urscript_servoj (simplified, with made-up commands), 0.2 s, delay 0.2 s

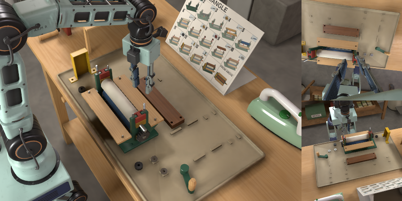R joints 5 2 2 107 0 71 -24, 421 -16 283, 1 0 -100, 37 -93 0, 38. Torso joints 368. Base. Camera -9 -695 1112, 37 55 -75, 83 -56 0
servoj([0.0808, 0.0357, 0.0376, 1.8588, 0.0022, 1.2407, -0.4240])
rq_move(184)
set_torso([0.368])
set_base([0.000, 0.000, 0.0000])

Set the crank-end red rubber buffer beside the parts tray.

servoj([0.1115, -0.0073, 0.0057, 2.0187, 0.0016, 1.1305, -0.2083])
